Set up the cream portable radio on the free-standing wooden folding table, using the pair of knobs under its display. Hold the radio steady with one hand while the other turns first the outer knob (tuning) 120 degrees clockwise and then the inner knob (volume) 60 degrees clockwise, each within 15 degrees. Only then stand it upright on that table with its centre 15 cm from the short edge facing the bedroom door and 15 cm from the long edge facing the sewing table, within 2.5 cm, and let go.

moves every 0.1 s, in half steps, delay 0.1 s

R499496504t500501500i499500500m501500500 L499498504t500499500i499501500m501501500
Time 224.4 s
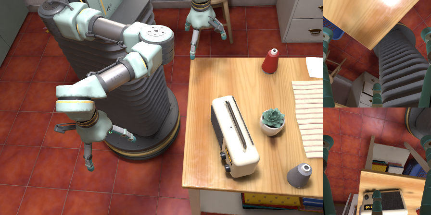C558 R439685339500600500543500590142t500418647i571541647m429541647e482641392 L517688438500600500457500410142t500582647i571459647m429459647e534631506

R504502498499500499500t500509500i492496500m508496500 L500496497499502499500t500491500i492505500m508505500
R510510493496498496500t500512500i490494500m510494500 L501494490497504497500t500488500i490506500m510506500
R521522481493498493500t500511500i491494500m509494500 L503490479496508493500t500489500i490506500m510506500
R530534471490498488500t500508499i491495499m509495499 L506488470493512490500t500492500i491505500m509505500
R542548460488498483500t500506500i491495500m509495500 L508486459492516488500t500494500i490505500m510505500
R555560453485498478500t500505500i491495500m509495500 L511484450490520485500t500495500i490505500m510505500
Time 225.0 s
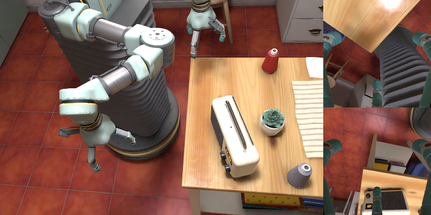C558 R442688336503600497542501591120t500431647i559534647m441534647e482645392 L517687435503600498454499411121t500569647i559466647m441466647e533630504

R566566450486500474500t500506500i490494500m510494500 L512484440488522483500t500495500i490505500m510505500
R572568449490504469500t500507500i490494500m510494500 L513482439487522482500t500493500i490506500m510506500
R573564453495506468500t500508500i490494500m510494500 L513482436487524482500t500492500i490506500m510506500
R574562459502508466500t500508500i490494500m510494500 L513484439487524482500t500492500i490506500m510506500
R572556466506510464500t500508500i490494500m510494500 L515486437487524482500t500492500i490506500m510506500
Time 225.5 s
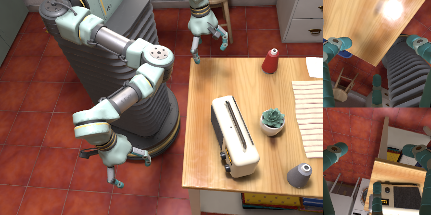C558 R456702325521597490543500590092t500441647i545526647m455526647e479661390 L521684422513598489441499419092t500559647i544474647m456474647e530627497

R571552471511514464500t500508500i490494500m510494500e475544482 L515486437487524482500t500492500i490506500m510506500
R570546478516516465500t500508500i489494500m511494500e477534481 L515486437485524481500t500491500i490506500m510506500
R567540483519516465500t500511500i489494500m511494500 L513488439485524481500t500490500i489506500m511506500
R562534489523516467500t500512500i489494500m511494500 L513490439485524481500t500488500i495503500m505503500
R559528495526516467500t500512500i495497500m505497500 L515492437487524482500t500488500i495503500m505503500
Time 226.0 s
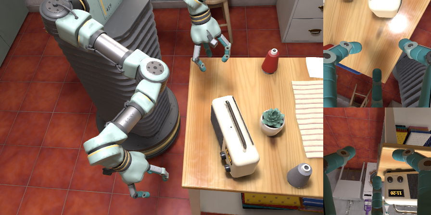C558 R474715319546589496550478584057t500456647i529517647m471517647e473671385 L525682407524594475426501432058t500544647i529483647m471483647e526626490

R557524498529518466500t500512500i495497500m505497500 L515492437487524482500t500487500
R555522502530518468500t500512500 L515494437487524482500t500495499i492505498m508505498
R553518505531518469500t500509497i486492494m514492494 L515494437487524482500t500485495i479512491m521512491
R548516510533518471500t500503500i499499500m501499500 L515496437485524481500t500494498i494503498m506503498
R546512513534518469500t500502500 L515496437485524481500t500499501i505497502m495497502
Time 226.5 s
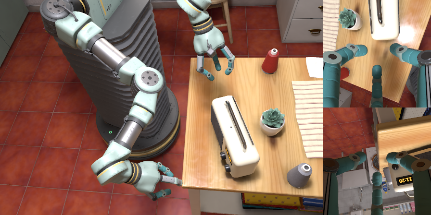C558 R485720318563577505552453571035t500472646i521512646m479512646e469674382 L528681394530588463417505445035t500530646i520488645m480488645e524628485

R544510514534518469500 L515498437485524481500
R543506515536518470500 L515500437487524482500t500503502
R542506517536516473500 L515502437487524482500
R540504518537516472500 L515504437487524482500e482544470
R538502521537516472500 L513506439487522482500i501500500m499500500
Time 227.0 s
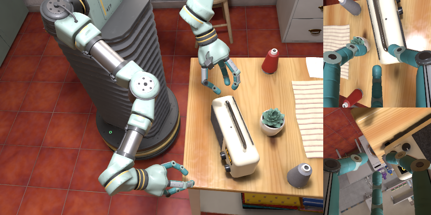C558 R496722320579559514546426549035t500474646i522512647m478512647e467676380 L531681379533580450409512459040t500529647i524486647m476486647e520633479

R536502523539516473500 L515508437485522481500
R536500523539516473500 L515510440485524481500
R533500523536514476500 L515510443487522482500
R529498522533512479500 L512510451488520486500
R522496520526510483500 L509508461491516489500
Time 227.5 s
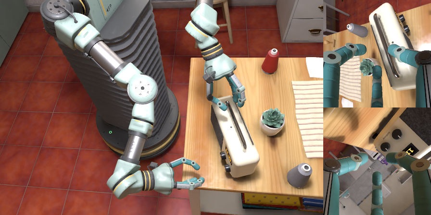C558 R505723324591538517534408521035t500474646i522512647m478512647e466678379 L535683365533570437406521474041t500529647i525486647m475486647e517641473

R515496516519508488500 L507506471493512490500
R509494511512506492500 L502504483496508493500
R503496508507502496500 L501500493
R500494506
hold
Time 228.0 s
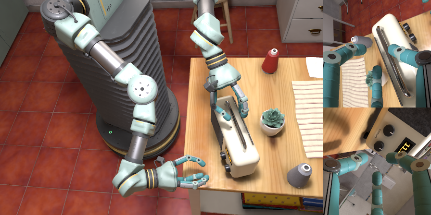C558 R509723327595527517527404505035t500474646i522512647m478512647e466678380 L537685358532565431405526481041t500529647i525486647m475486647e513645470

hold
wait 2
R497494506 L496496507
R495492509 L495494509
hold
hold
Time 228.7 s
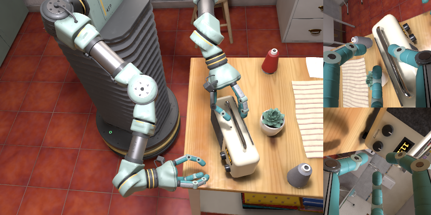C558 R508722327595527517526404505035t500474646i522512647m478512647e466678380 L537684358532565431405526481041t500529647i525486647m475486647e514645470

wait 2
R502496504 L499502501
R507498507 L499508499
R516498507 L498518493
R520502508 L500526489497500500500
R526502508 L501532487
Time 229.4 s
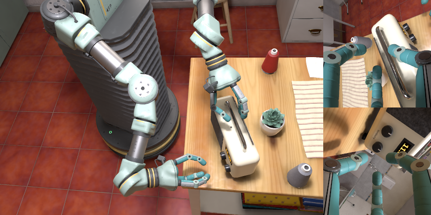C558 R509723327595527517526404505035t500474646i522512647m478512647e467678381 L537686357532565431405526481041t500529647i525486647m475486647e513646469

R524504509 L500534489t500495500i496502500m504502500
R526502508 L500530492i495503500m505503500
R524502509 L498526496t500495500
R524502509 L500520500t500495500i495503500m505503500
R524502509 L497514503t500495500i495503500m505503500
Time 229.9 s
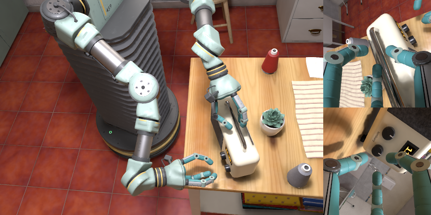C558 R515724328595527517526404505035t500474646i522512647m478512647e468676381 L537693354532564430405526480032t500524647i521488647m479488647e509651466

R523502508 Lt500495500i495503500m505503500
R520502508 Lt500495500i495503500m505503500
R514500505 Lt500495500i495503500m505503500
R509498505499500499500 Lt500495500i495503500m505503500
R504498504 Lt500495500i495503500m505503500
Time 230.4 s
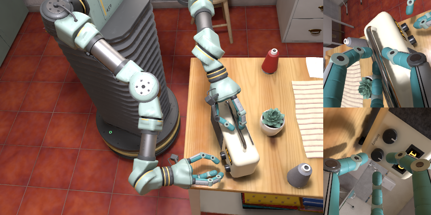C558 R520726329595527517526404505035t500474646i522512647m478512647e468676381 L537695354532564430405526480017t500517647i515492647m485492647e508652465

Lt500495500i495503499m501501499
Lt500500499i494503500
Lt500495498i494503497m508505496
Lt500486493i484509490m520512489
Lt500482490i479512484m525515484
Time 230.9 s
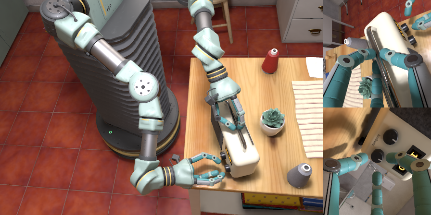C558 R521726329595526517526403506035t500474646i522512647m478512647e468676381 L537695354532564430405526480010t500513647i509494648m487492647e508652465

hold
hold
L495500506t500482490i479514484m525516482
Lt500480488i477515481m527518479
Lt500478486i475516479m529520476
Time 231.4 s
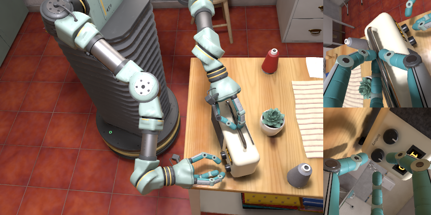C558 R521726329595526517526404506035t500474646i522512647m478512647e468676381 L537695354532564430405526480006t500512646i508495646m490492647e509653465

Lt500477486m522521480
Lt500481488i477512482m519519482
R499496504 Lt500486492i480507488m511514490
Lt500490495i485504492m506512494
L497504506t500512502i511490503m483494505
Lt500515502i513489503m480493505
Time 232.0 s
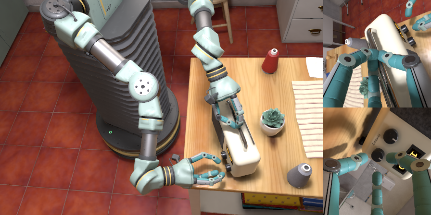C558 R521726329595526517526404506035t500474646i522512647m478512647e468676381 L537694354532564430405526480000t500508645i507501644m501492642e509652465

L497502506
L499498507i508492501m481496504
L500494508m487499501
L503490511499498504500t500501500i501498500m494503500
L503494511497492509500m499503500
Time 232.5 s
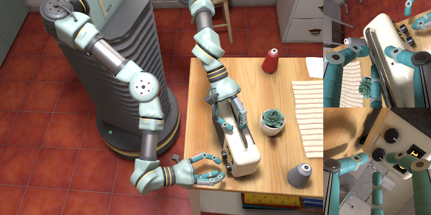C558 R521726329595526517526404506035t500474646i522512647m478512647e468676381 L537695354532564430405526480032t500523647i520488646m479485647e509652466

L502496513498486514500m502503500
L501500514498482517500
L501502514499480521500
L501504514498480523500
L498506514499480521500
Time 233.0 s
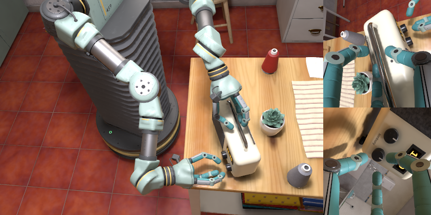C558 R521726329595526517526404506035t500474646i522512647m478512647e468676381 L538695356532567433406514470031t500523647i520488647m479488647e509652466

L496506513499482518500
L498504511501486514500
L499502510499490510500
hold
hold
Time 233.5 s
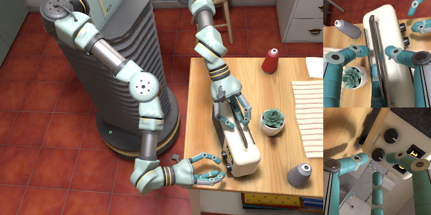C558 R521726329595526517526404506035t500474646i522512647m478512647e468676381 L539697357531571436408503460031t500523647i520488647m480488647e508652465

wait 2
L496498504t500495500i496503500m504503500
L497500506
L499502504t500495500i496503500m504503500
L499502504t500495500i495502500m504504500
Lt500495500i495502500m504504500
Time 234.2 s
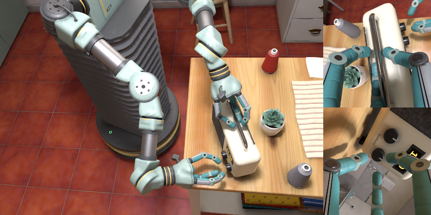C558 R521726329595526517526404506035t500474646i522512647m478512647e468676381 L539698358531571436409503460023t500519647i517491647m483489647e509653465

L497500503t500495500i495502500m504504500
Lt500495500i495503500m505504500
Lt500500499i495503500m505504500
Lt500501500i495503500m505504500
Li499501499m506504499
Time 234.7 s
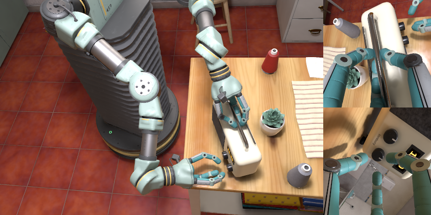C558 R521726329595526517526404506035t500474646i522512647m478512647e468676381 L539698358530571436409503460010t500513647i511494647m489493647e508653465

L497496506m506504499
Lt500496498i494504497m506504497
Lt500487494i484510491m514509490
R502496504 Lt500488494m512507491
R506496505 Lt500488494i483510489m514508490
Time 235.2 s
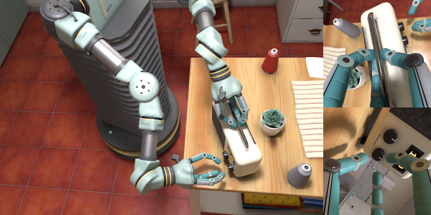C558 R521726329595526517526404506035t500474646i522512647m478512647e468676381 L539698358531571436409503460002t500513646i507496646m495498646e508653465

R516498507500498497500 Lt500487493i481511487m516508489
R526500508 Lt500485491i479512484m518509486
R530502509501498496500 Lt500483490i477513482m521510484
R529502510501498496500 Lt500481488i475515479m523511481
R523502510501496496500 Lt500480488i474515478m524511480
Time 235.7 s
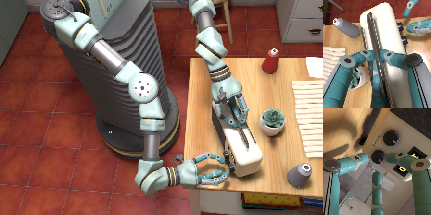C558 R525727330595525518524403505035t500474646i522512647m478512647e468676381 L539699357531571436409503460000t500511645i506496646m496500644e508653465

R517500508
R510498507500498497500 Li474515478
hold
hold
hold
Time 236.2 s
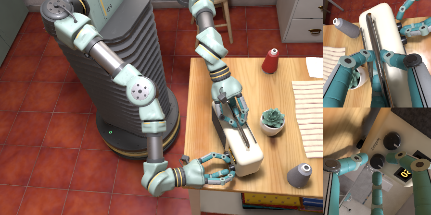C558 R529728330595522520522403505035t500474646i522512647m478512647e466677379 L539699357531571436409503459000t500510645i506496646m496500644e508653465

Rt500504500i495497500m505497500
hold
Rt500504501i495497500m505497500
Rt500504500i495497499m505497499
Rt500505500
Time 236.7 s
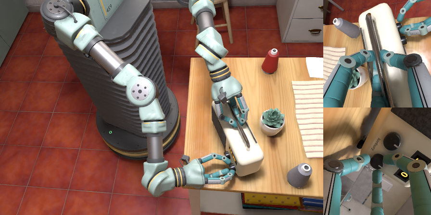C558 R529728330595522520522403505025t500478647i517510647m483510647e466677379 L539699357531571436409503459000t500510645i506496646m496500644e508653465

Rt500503499i496498498m504498498
Rt500509495i488493493m513493493
Rt500515492i479488487m522488487
Rt500514492i479488486m522488486 Lt500483490i476514481m521510483
Rt500504498i486493492m513493492 Lt500486492i480512485m518508487
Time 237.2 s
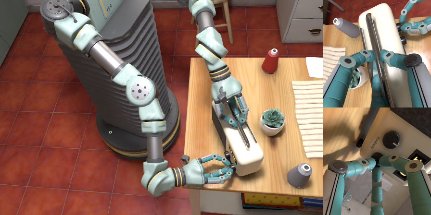C558 R529727330596522520521402505007t500492641i512505644m488505644e466677379 L539699358531571436409503459000t500510645i505496646m496500644e508653465

Rt500499501i486494492m514494492 Lt500483490i477514482m520509484
Ri485494491m515494491 Lt500481488i475515479m523510481
R497502506507500504500t500501500i484494491m516493491 Lt500480488i474516478m524511480
R496502504521502506500m516493490
R496502504540504510500t500501500i485494492m515494492 L497494506
